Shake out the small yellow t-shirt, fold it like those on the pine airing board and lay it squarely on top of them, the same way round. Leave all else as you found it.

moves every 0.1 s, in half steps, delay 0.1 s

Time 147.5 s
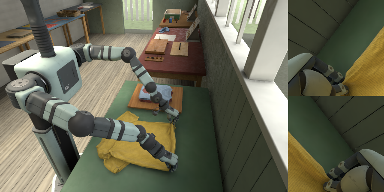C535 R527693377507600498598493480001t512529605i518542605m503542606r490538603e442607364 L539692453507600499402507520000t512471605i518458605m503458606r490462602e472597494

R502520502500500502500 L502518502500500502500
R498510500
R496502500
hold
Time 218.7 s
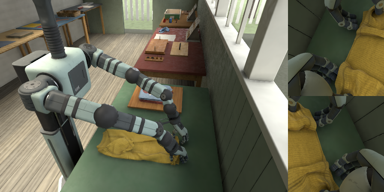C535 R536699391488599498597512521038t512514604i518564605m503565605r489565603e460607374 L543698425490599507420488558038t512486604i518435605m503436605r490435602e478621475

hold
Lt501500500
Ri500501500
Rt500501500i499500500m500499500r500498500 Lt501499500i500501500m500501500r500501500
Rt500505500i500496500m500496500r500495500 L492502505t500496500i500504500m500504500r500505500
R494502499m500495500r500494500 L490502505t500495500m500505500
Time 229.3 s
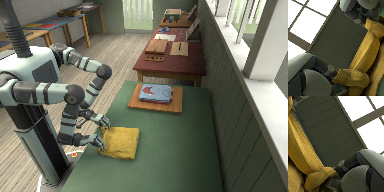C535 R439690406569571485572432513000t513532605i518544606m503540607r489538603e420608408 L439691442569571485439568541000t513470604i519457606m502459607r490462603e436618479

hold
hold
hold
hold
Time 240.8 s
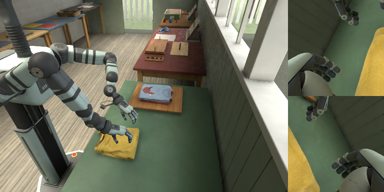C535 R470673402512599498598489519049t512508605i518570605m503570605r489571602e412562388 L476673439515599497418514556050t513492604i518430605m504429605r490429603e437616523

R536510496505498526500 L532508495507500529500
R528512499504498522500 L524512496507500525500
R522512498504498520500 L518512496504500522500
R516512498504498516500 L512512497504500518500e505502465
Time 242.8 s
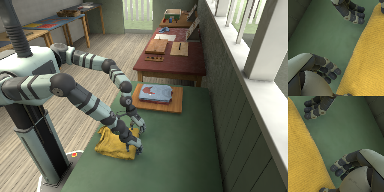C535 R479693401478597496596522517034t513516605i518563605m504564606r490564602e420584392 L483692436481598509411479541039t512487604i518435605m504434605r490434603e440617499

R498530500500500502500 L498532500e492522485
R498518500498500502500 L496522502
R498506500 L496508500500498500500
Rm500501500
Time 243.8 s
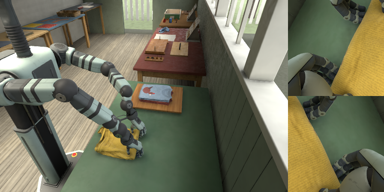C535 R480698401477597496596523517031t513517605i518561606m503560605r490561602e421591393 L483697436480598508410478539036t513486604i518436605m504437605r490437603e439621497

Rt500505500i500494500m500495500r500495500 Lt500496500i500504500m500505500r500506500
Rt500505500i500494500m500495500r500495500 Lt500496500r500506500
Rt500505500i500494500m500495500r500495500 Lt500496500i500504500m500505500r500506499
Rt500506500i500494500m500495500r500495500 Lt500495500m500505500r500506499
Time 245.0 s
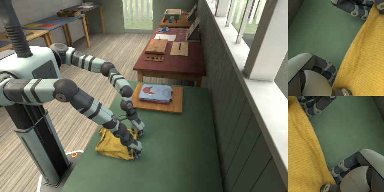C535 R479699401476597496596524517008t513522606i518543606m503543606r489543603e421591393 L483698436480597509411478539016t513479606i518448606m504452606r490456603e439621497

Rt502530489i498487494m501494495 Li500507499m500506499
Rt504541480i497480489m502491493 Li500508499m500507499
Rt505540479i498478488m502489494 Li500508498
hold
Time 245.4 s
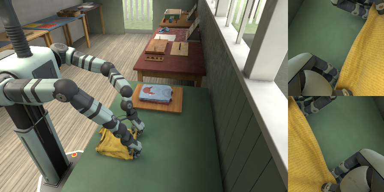C535 R479699401476597496596524517003t513526605i516542605m502542605r489540603e421591393 L483698436479597509411478539011t513480605i518454606m503458606r489461603e439621497

Rt505539479i498477487m503489494 Lt499494499m500502499
Ri498476487 Lt501478494i498509496m500505497
Rt505539479m503488493 Lt503465486i498516492m501509494
Lt504459480i497521489m502512493
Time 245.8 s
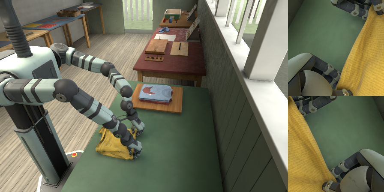C535 R479699401476597496596524517002t513527605i518543606m503542606r489540603e421591393 L483698436479597509411478539007t513479605i518458605m503460606r489462603e439621497

hold
Lt505462480
Lt505461479i498521488m502513492
hold
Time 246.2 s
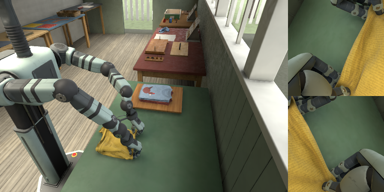C535 R479699401476597496596524517002t513527605i518543606m503542606r489540603e421591393 L483698436479597509411478539003t513475604i518459605m503460606r489462603e439621497

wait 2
R494488501502500498500 L494490503498500498500
R492476501504500496500 L492474503498500496500
R490464501505500493500 L490462505495500494500
R488456501505500491500m501487493 L490454505493500495500
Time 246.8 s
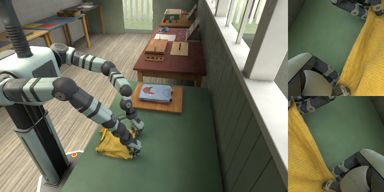C535 R479696401478597497596523517002t514528605i518543606m503542606r489540603e420588392 L482696436481598508410479539002t513475604i517459605m503460606r489461603e439620499

R488450501507502489500 L488448505493500493500
R488448501507502489500 L486446505495500492500i498522488e503488528
R486446501505500489500i497475486 L484444506495500490500
R484442504501500490500 L484442506497500488500
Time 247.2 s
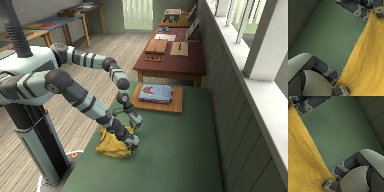C535 R477686402485599501597515517002t514528605i518543606m504542606r489540603e418577389 L481685437486599504410485540002t513475604i517459605m503460606r489462603e440617506

R480438504499502488500 L483438508497502486500t505461479
R477436506499502486500 L479436508497502486500
R475434509496502484500 L477434508497502486500e502478522
R477432508496502484500 L479432508496502484500e502470516
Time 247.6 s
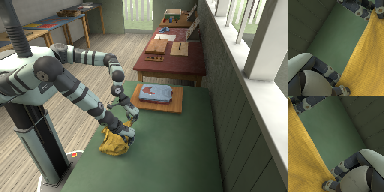C535 R474673403494600502598505517002t514528605i518543606m504542606r489540603e413564389 L478672438495600501409495541002t513475604i517460605m503460606r489461603e441612511

R479430508496500484500 L483430510496502484500e504448516
R481428506496500484500 L485428508496500484500i497522487e507432513
R487426507496502484500 L489426507498500484500e505424506
R489424507499502486500 L493426507499502486500e499420506
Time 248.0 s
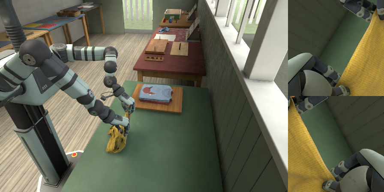C535 R470658405507600499598494516002t514528605i518543606m504542606r489540603e405551392 L475657440507600498409508542002t513475604i517459605m503460606r489461603e442602515

R491424507499502486500t504538479 L495426507497502488500e493424511
R493424507497502486500 L495424507497502488500e489424509
R495426507497500486500 L497426506499502486500e484422506
R495428507497500488500 L497430506499502486500e481426506
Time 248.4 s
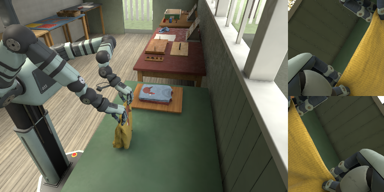C535 R469642406517598496597483515002t514528605i518543606m504542607r489540603e395541395 L474641441517598496411517542002t513474604i518459605m503459606r489461603e441584517

R498430504499502488500 L498432504499502490500e479436508
R500434504499502490500 L503434506499502490500
R504440504499502490500 L506440503499502490500
R508444503499502492500 L508444503499500492500
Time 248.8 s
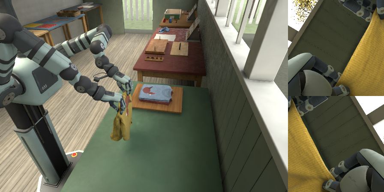C535 R469627407526597495596475515002t514528605i518543606m504542607r489540603e386534397 L475626443526596494414526543002t513474604i518459605m503459607r489461603e436570519

R510448501499502492500 L512448503499500492500
R510452501499500492500 L512454501499502492500
R508458501497500494500 L510460501499502494500
R506466501498500496500 L508466501499500494500
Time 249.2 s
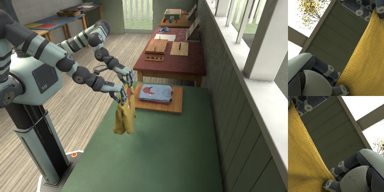C535 R472615408531595494594470514002t514528605i518543606m504543607r489540603e380531398 L478615443531595494416531544002t513474604i518459605m503459607r489461603e434566520

R502480500500500496500 L504480500
hold
R498498498 Lr500501499
hold
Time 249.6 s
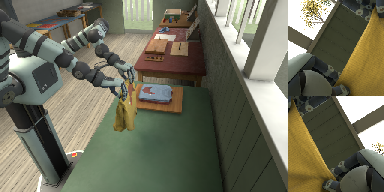C535 R474611408534594493594467514002t514528605i518544606m504543607r489540603e378530398 L479611443534594493416533544002t513474604i518459605m503459607r489461603e433564521

L496498500
hold
hold
hold
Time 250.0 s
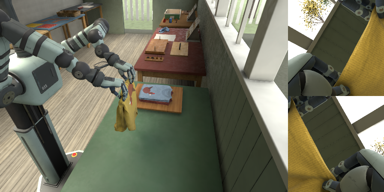C535 R474611408534594493594468514002t514528605i518544606m504543607r489540603e378530398 L479611443534594493416533544002t513474604i518459605m503459607r489461603e433564521

hold
hold
hold
hold
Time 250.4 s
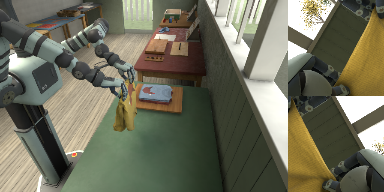C535 R474611408534594493594468514002t514528605i518544606m504543607r489540603e378530398 L479611443534594493416533544002t513474604i518459605m503459607r489461603e433564521

hold
hold
hold
hold
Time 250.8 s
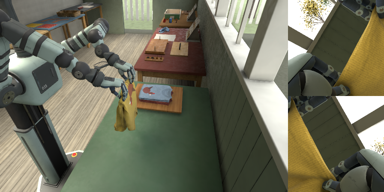C535 R474611408534594493594468514002t514528605i518544606m504543607r489540603e378530398 L479611443534594493416533544002t513474604i518459605m503459607r489461603e433564521

hold
hold
hold
hold
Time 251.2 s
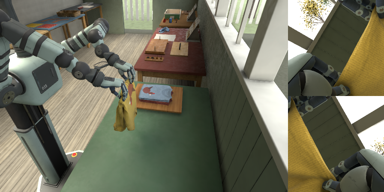C535 R474611408534594493594468514002t514528604i518544606m504543607r489540603e378530398 L479611443534594493416533544002t513474604i518459605m503459607r489461603e433564521

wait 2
B500502500
B500508500
B500517500
L499498506498500500500 B500525500
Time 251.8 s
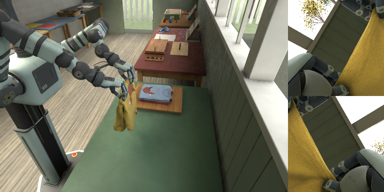C535 R474611408534594493594467514002t514528604i518544606m504543607r489540603e378530400 L479611444534594494416533544002t513474604i518459605m503459607r489461603e433564522

B500533500
L499500510 B500540500
B500546500
B500551500
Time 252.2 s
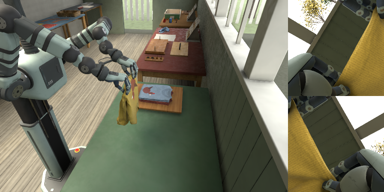C535 R477611422534594493594467514002t514528604i518544606m504543607r489540603e381530413 L482611457533594493416533544002t513474604i518459605m503459607r489461603e436564536

B500556500
B500560500
B500562500
R498498504 B500563500
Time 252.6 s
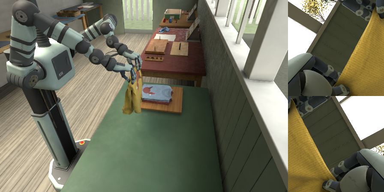C535 R482611445534594493594467514002t514528604i518544606m504543607r489540603e386530436 L487611481533594493416533544002t513474604i518459605m503459607r489461603e441564559

B500564500
B500563500
B500561500
B500558500
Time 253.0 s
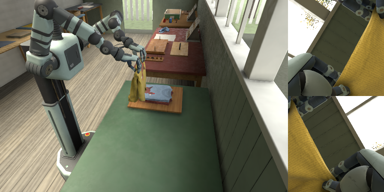C535 R488611473534594493594468514002t514528604i518544606m504543607r489540603e392530464 L493611508533594493416533544002t513474604i518459605m503459607r489461603e446564586

B500554500
B500549500
B500543500
B500536500
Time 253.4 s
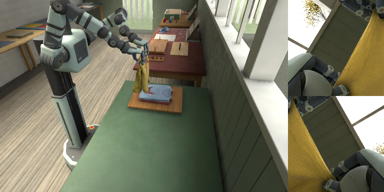C535 R493611497534594493594468514002t514529604i518544606m504543607r489540603e397530487 L498611532533594493416533544002t513474604i518459605m503459607r489461603e451564609

B500529500
B500522500
B500514500
hold
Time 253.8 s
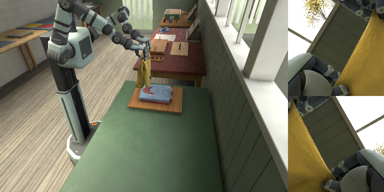C535 R495611510534594493594468514002t514529604i518544606m504543607r489540603e399530500 L501611545533594493416533544002t513474604i518459605m503459607r489461603e454564622

hold
hold
hold
hold
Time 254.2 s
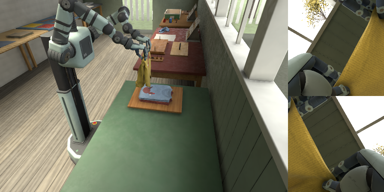C535 R495611510534594493594467514002t514529604i518544606m504543607r489540603e400530501 L501611546533594493416533544002t513474604i518459605m503459607r489461603e455564623

hold
hold
hold
hold
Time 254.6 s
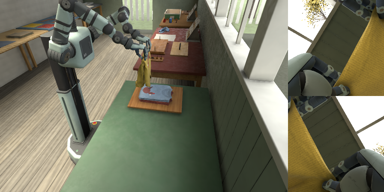C535 R496611511534594493594468514002t514529604i518544606m504543607r489540603e400530501 L501611546533594493416533544002t513474604i518459605m503459607r489461603e454564624

hold
hold
hold
hold
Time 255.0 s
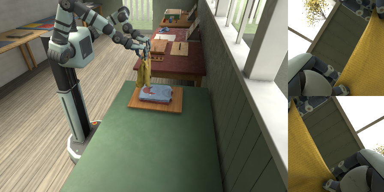C535 R495611511534594493594468514002t514529604i518544606m504543607r489540603e400530501 L501611546533594493416533544002t513474604i518459605m503459607r489461603e454564624

hold
hold
R510498497 L510498497
R524498498500500498500 L524498498500500498500
R536500496 L536500498500500496500
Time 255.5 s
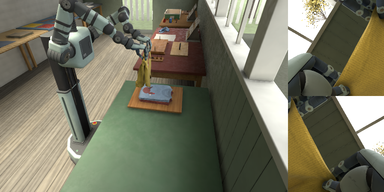C535 R497611511534594493593467514002t514529604i518544606m504543607r489540603e400530501 L503611546533594493416533544002t513474604i518459605m503459607r489461603e455564624

R542500498500500496500 L542500498
R546500497 L546500497500500496500
R550500495500502496500 L550500497
R554500495498502496500 L554500497500502496500
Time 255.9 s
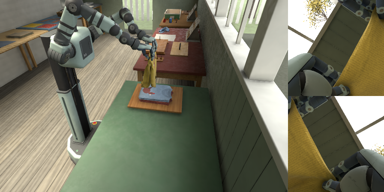C535 R507611510535593493593466514002t514529604i518544606m504543607r489540603e407533501 L513611545536593493417535544002t513474604i518459605m503459607r489461603e456566623

R558500494497500494500 L558502496498502496500e513524491
R562500496 L562502496497500494500e514524484
R566502495500500496500 L564502494499500494500e514520476
R568504493499502494500 L566502493499500494500e513522474
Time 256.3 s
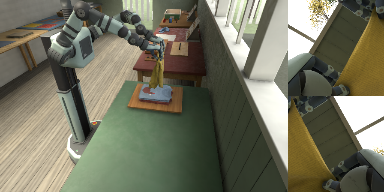C535 R521612509538592491592463514002t514529604i518544606m504543607r489540604e416540501 L527612544538592492418538544002t513474604i518458605m503459607r489461603e458570621

R568504493499500492500 L568504493497500494500e513520471
R570506493499500494500 L570506493497500494500e512520465
R572508493499500494500 L572508493499500494500e512524457
R570512493497500494500 L570512493499500492500
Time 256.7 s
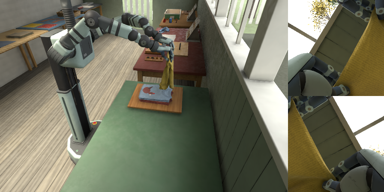C535 R537613508541591491591460514002t514529604i518544606m504543607r489540604e427550501 L543613543541591491420541544002t513474604i518458605m503459607r489461603e461574615

R564514494497500492500 L564516494
R554516495499500492500 L554518495497500494500
R544518496499500494500 L544518494497500492500
R534524497499500494500 L534524495
